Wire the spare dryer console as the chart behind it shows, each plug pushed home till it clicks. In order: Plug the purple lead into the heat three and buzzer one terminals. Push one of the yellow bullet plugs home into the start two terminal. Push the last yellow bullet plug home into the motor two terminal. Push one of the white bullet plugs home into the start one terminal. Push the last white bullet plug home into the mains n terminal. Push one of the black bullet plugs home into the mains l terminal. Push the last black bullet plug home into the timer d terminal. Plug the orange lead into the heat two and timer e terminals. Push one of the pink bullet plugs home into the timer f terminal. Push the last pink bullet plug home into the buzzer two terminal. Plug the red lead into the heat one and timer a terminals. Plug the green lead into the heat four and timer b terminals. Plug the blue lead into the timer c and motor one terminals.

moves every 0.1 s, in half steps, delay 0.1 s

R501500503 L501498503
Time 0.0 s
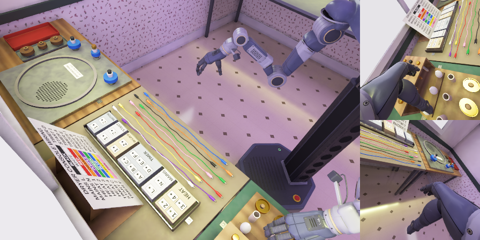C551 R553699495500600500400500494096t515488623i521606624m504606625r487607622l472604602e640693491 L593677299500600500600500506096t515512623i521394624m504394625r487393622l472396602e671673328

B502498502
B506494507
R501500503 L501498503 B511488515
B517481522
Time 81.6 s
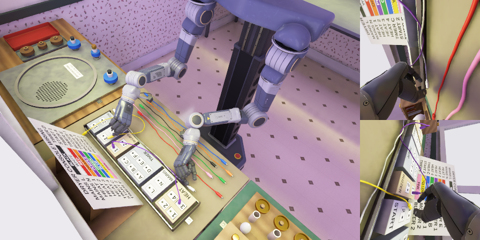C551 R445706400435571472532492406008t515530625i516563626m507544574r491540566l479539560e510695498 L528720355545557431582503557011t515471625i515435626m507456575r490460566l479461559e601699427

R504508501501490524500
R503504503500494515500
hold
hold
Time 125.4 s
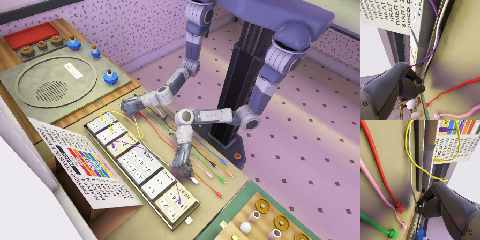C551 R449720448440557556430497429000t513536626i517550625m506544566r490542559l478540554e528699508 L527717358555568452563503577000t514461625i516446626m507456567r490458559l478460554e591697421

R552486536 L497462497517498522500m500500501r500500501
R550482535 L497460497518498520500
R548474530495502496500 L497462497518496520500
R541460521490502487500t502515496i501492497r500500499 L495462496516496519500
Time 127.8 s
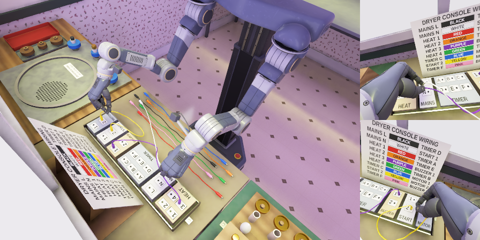C551 R438687411532592475424509436000t513540625i517551625m506544568r490541561l478540555e496682476 L499689351465591522552499586000t514461625i516446626m507456567r490458560l478460554e575687407

R468510457481504484500t502505498 L493532497509498516500
R474530464488504491500 L496534499504498510500
R483544474 L500534500
R492550488i500498499 L501530503501500503500
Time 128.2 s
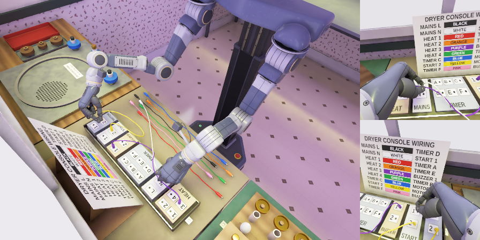C551 R431692402542583464423511437000t513541624i518551625m506544568r490541561l478540555e492677473 L497696350456586527550499586000t514461625i516446626m507456567r490458560l478460554e578690410

R499548497499500502500 L501526503
R504540501 L502522501
R504528501 L502514501
R502516501 L504508501
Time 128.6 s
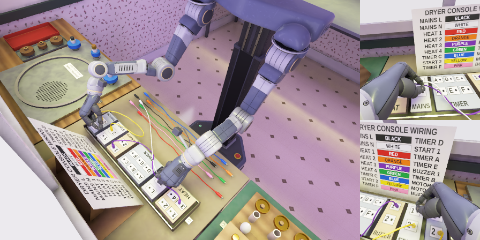C551 R430701400541584463423510437000t513541624i518551625m506544568r490541561l478540555e493679474 L497702350455585527551499586000t514461625i516446626m507456567r490458560l478460554e580691412

R501510503t502504498 L502504501
L502502501
hold
hold
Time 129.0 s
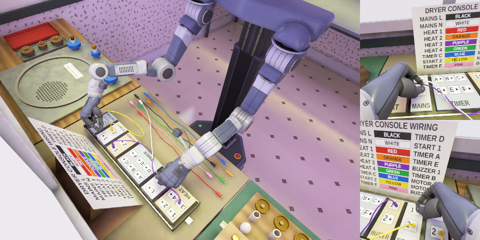C551 R430703401541584463423510437000t513541623i518551625m506544568r490541561l478540555e494679474 L497703350455585527551499586000t514461625i516446626m507456567r490458560l478460554e580691413

hold
hold
R508486507505500504500t502503499i501499500 L502498501500506500500
R514474519511500511500t501497500i500505501m500500502r500500502l500500502 L500498500500512500500
R526462536519498518500t501490500i499512501m500500505r500500504 L500498500499518502500
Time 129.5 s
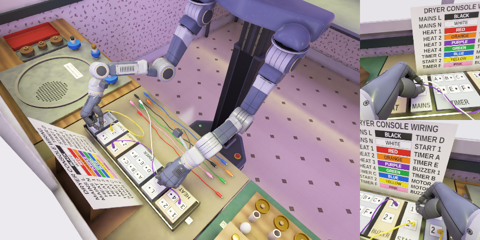C551 R431702402539586466423510437000t513540623i518551626m506544568r490541561l478540555e494680474 L497703350456585529553499585000t514461625i516446626m507456567r490458560l478460554e580691412

R536456555523498522500t501487500i499514500m500500506r500499505 L502498501499524502500
R543464569525500523500t501490501i498510500r500499503l500500502 L503498499499524502500
R549476578527498524500r500500502 L501498498499524502500
R552488581527498524500t500499501i499501500 L498498499501526503500
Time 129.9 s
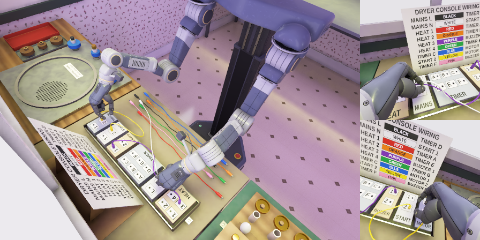C551 R438694415523596482422507438010t514529624i517565626m506544574r490540565l478540558e499685478 L497703350461585536567500574000t514461625i516446626m507456567r490458560l478460554e579689409

R552496581528498522500t500501500i499500500 L498498499501526503500
R552498581528500522500 L500498500499524502500
R551500583527500524500i499500500l500499501 L500498500499524502500
R551500583528498522500t500501500 L500500500501526503500
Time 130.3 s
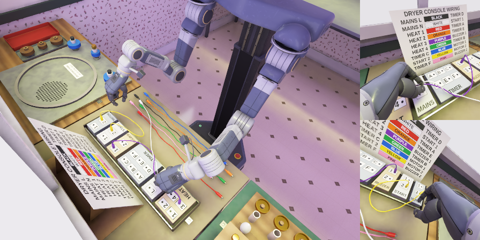C551 R449693434505600502420505440010t514529624i516565626m506544574r490540566l478540558e507692486 L496703350467584543580501560000t514461625i516446626m507456567r490458560l478460554e577686403

R551500583528500522500 L500498500502526501500
R552504581528500522500l501500501 L498498499500524500500
R550512578528500522500 L498498499499524502500
R543534571528500522500 L500498500501524503500
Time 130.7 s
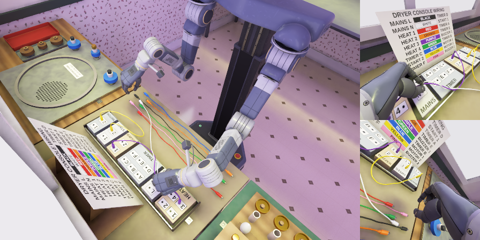C551 R459694452488597522420503440010t514530624i515565626m506544574r490540566l478539559e518697497 L496703350476584549590501543000t514461625i516446626m507456567r490458560l478460554e575681397

R536558555528502522500 L500498500501524503500
R522572530528502522500 L498500499499524502500
R511578511528502522500t501501500 L500500500500524500500
R504570500526502521500 L500498500502518501500
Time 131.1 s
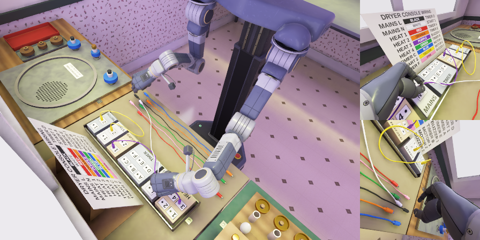C551 R465707463472587541419502442010t514530624i515565626m506544574r490540566l479539560e534699513 L496703350484583554597502525000t514461625i516446626m507456567r490458560l478460554e572675390

R503554499521500517500 L499498502502512501500
R502534501513500512500 L499498502500506500500
R502520501 L501498503
hold
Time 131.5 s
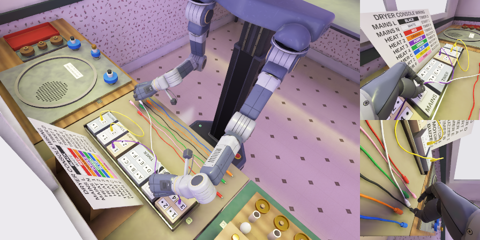C551 R465717463463577553418500443009t515530624i515565626m506544574r490540566l479539560e537699519 L496703349489582556599502517000t514461625i516446626m507456567r490458560l478460554e570670387

R501502503
R501500503500500500500
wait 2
L501500503502502501500
L499500502503502499500
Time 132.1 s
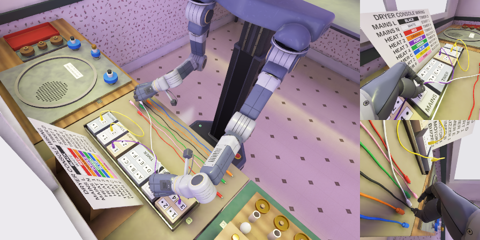C551 R465718463463577553418500443009t515530624i515565626m506544574r490540566l479539560e537699519 L496703349489582555599502517000t514461625i516446626m507456567r490458560l478460554e570670387

L499500502503500499500
L501502503503500499500
L501502503
L501502503
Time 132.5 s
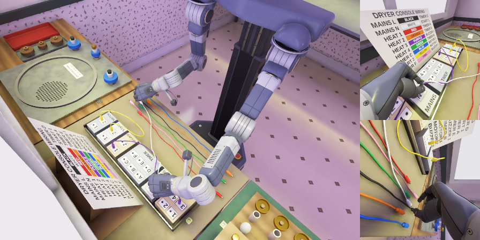C551 R465718463463577553418500443009t515530624i515565626m506544574r490540566l479539560e537699519 L496704350490581557599501516000t514461625i516446626m507456567r490458560l478460554e570668386

L501504503
L501506503
L501504503
L501504503
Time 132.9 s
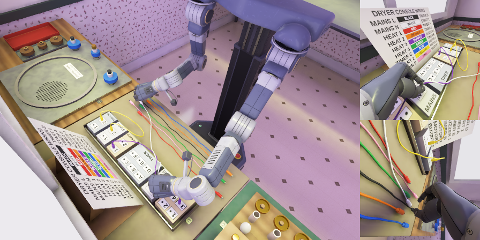C551 R465718463463577553418500443009t515530624i515565626m506544574r490540566l479539560e537699519 L496705350490581558599501516000t514461625i516446626m507456567r490458560l478460554e570668386

L502506501t502491497i502510497m500500499r500500499
L502506501t502489497i502511496m500500498l501499499
Lt501488496i502512496m500500497r500499498l500499498
Lt501487496i502513496r500499498
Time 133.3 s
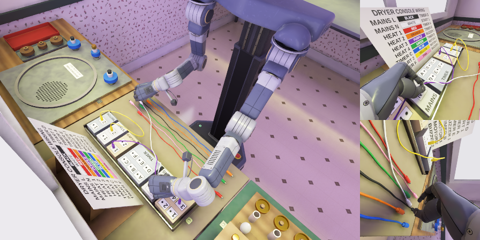C551 R465718463463577553418500443009t515530624i515565626m506544574r490540566l479539560e537699519 L496705349490581557599501516000t515462625i517447626m507456567r490458559l478460554e570668385

Lt501486496i502514495m500499498r500499498l500499498
Lt501485495i502514495m500499498r500500498
Li502514495
L501506503t501488497i502509497m500501500
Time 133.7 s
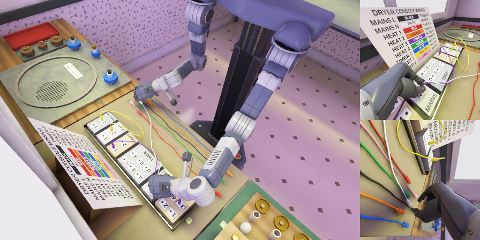C551 R465718463463577553418500443009t515530624i515565626m506544574r490540566l479539560e537699519 L496705349489581557599501516000t515462625i517448626m507455564r490457557l478458552e570668385

L500508504m500501502r500500501l501501501
L500510504
L502514505t500489497i501508497m500500503r500501503l501501502
L502516505t501487496i501509497m500500501r500501501
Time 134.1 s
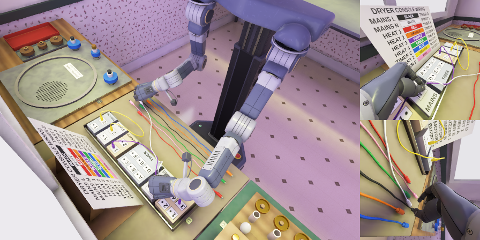C551 R465718463463577553418500443009t515530624i515565626m506544574r490540566l479539560e537699519 L496706349490581557599501516000t515460625i518452625m507456565r490458557l479459552e570668385

L504520506t501485496i501510496
L503522508t502484495i501510496m500500499r500499499l500500499
L502514505m500499498r500499498l500499499
L501508503t502489497i501508497
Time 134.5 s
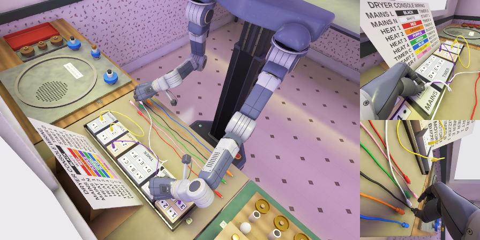C551 R465718463463577553418500443009t515530624i515565626m506544574r490540566l479539560e537699519 L496711350490581558599501516000t513460626i517450625m507456566r490458558l479459553e570669386

Lt502491497i501507497m499500500r499500500
Lm500501501r500501501l500501501
Lm500501502r500501502
hold
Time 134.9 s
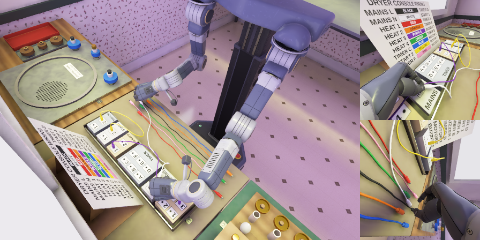C551 R465718463463577553418500443009t515530624i515565626m506544574r490540566l479539560e537699519 L496712350490581558599501516000t513459625i517449625m506456565r490458558l478459552e570669386

Ll501500501
Lm500500501
hold
hold
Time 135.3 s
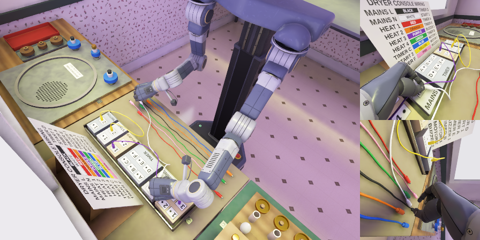C551 R465718463463577553418500443009t515530624i515565626m506544574r490540566l479539560e537699519 L496712350490581557599501516000t513459625i517449625m506456566r490458559l479459554e570669386

L503496503
L501494503
L501490503498502499500
L500486504492504499500i501508498
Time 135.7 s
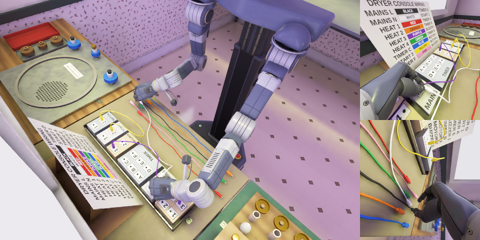C551 R465718463463577553418500443009t515530624i515565626m506544574r490540566l479539560e537699519 L496711350490581557599501516000t513459625i517449625m506456567r490458559l479459554e570669386

L500482506481508499500t502496499i501503499m500500502r500500502l500500502
L500482506473514498500t502504499i499495500m500500505r500501505l500500503
L500482506469516496500t502510499i499489500m500500506r500500504l500500503
L500482506467516497500t501510499i498489500m500500506r500500503
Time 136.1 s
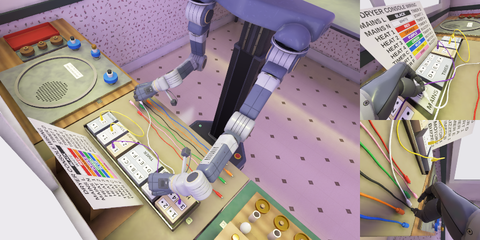C551 R465718463463577553418500443009t515530624i515565626m506544574r490540566l479539560e537699519 L496708350495590544600501508000t514461625i517447625m506456570r490459562l478459556e570671388

L501482509466516499500m500500502r500500502l500500502
L503484510468516500500m500500501
L502484512468516500500
L504486512467516502500i500499500r500501501l500501501
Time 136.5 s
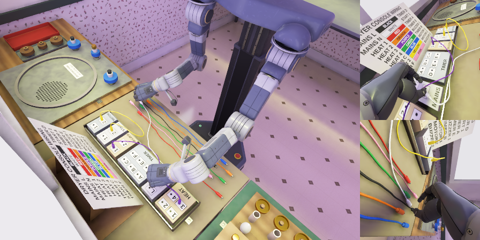C551 R465718463463577553418500443009t515530624i515565626m506544574r490540566l479539560e537699519 L496705351500598520600501495008t515470624i515438625m506456574r490459565l478459558e571675391

L505490515469516503500
L506492517468518504500
L508496518468518504500l501501501
L507500520467516506500
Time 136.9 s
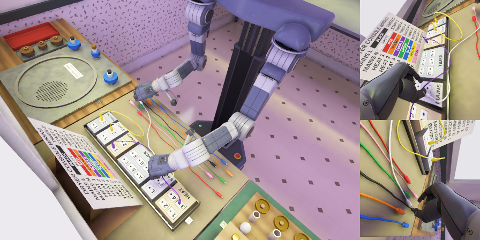C551 R465718463463577553418500443009t515530624i515565626m506544574r490540566l479539560e537699519 L497703353498600495598501482008t515470624i515437625m506456574r490460566l478460559e574680395

L507502520467516506500
L508502518468516509500
L509504516470516510500
L509506516470516510500
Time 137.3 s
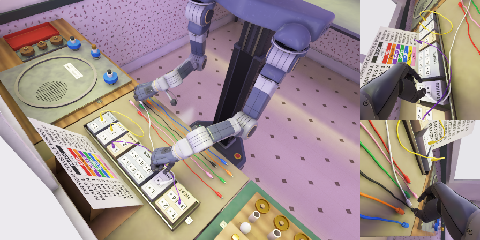C551 R465718463463577553418500443009t515530624i515565626m506544574r490540566l479539560e537699519 L498703356490595471595501470008t515470624i515437625m506456574r490460566l479461560e580687402

L509506516470516511500
L509506516469516513500
L507506514469516513500
L506506511471516512500
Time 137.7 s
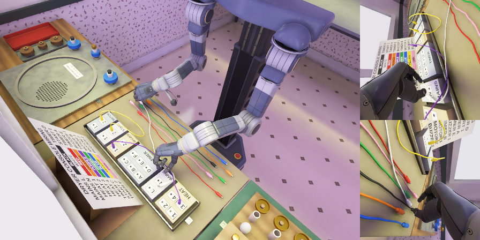C551 R465718463463577553418500443009t515530624i515565626m506544574r490540566l479539560e537699519 L499704359477584451591500458008t515470624i515437625m506456574r490460566l479461560e588693409

L506504507478512511500
L504502506486508507500
L503500503494504504500
hold
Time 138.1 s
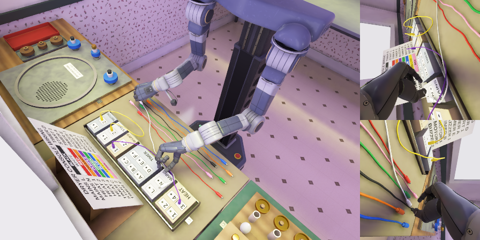C551 R465718463463577553418500443009t515530624i515565626m506544574r490540566l479539560e537699519 L500705360467574442587500451008t515470624i515437625m506456574r490460566l479461560e593696416

L500498500500500500500
hold
hold
hold
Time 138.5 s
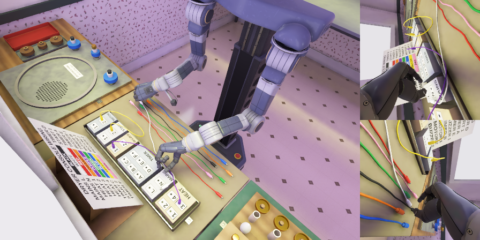C551 R465718463463577553418500443009t515530624i515565626m506544574r490540566l479539560e537699519 L500705359467574442587500450008t515470624i515437625m506456574r490460566l479461560e593696416

hold
hold
hold
L504498495497506503500
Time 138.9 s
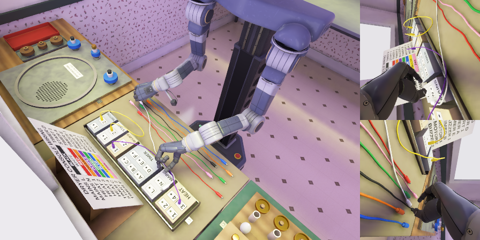C551 R465718463463577553418500443009t515530624i515565626m506544574r490540566l479539560e537699519 L500705359467574442587500450008t515470624i515437625m506456574r490460566l479461560e593696416

L507498483493514508500
L509498467491520512500
L512496455490526515500
L516500450489528517500
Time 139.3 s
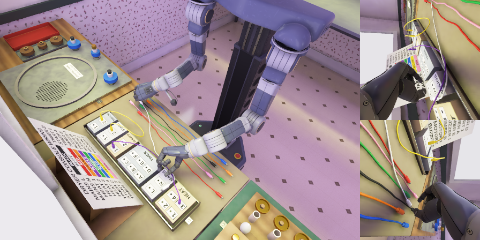C551 R465718463463577553418500443009t515530624i515565626m506544574r490540566l479539560e537699519 L500704354455569443580502440008t515470624i515437625m506456574r490460566l479461560e594696415

L516506450489526517500
L513516467492520514500
L511524483494512510500
L509522495496506505500
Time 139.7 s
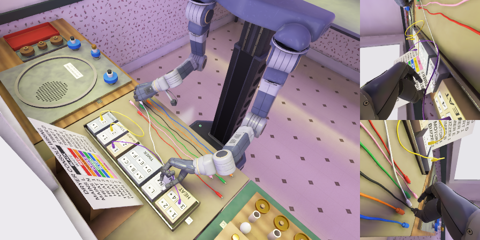C551 R465718463463577553418500442009t515530624i515565626m506544574r490540566l479539560e537699519 L503707345438559448568507427008t515470624i515437625m506456574r490460566l479461560e595694410

L504514500
L506514502
L510516508
L512514509
